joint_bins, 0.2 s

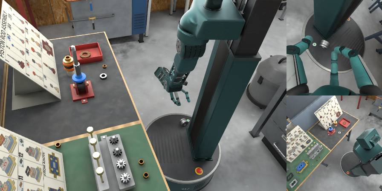R joints 80 12 58 -50 -103 -117, 8 -203 424, -28 69 -67, 93 37 0, 42, tips 0 -72 153, 7 4 152, -7 4 152. Torso joints 393. Camera 340 833 1609, -6 -68 -73, -100 4 4

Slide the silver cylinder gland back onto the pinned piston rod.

128 129 126 128 129 129 69 128 128 128 128 128 128 128 128 128 114
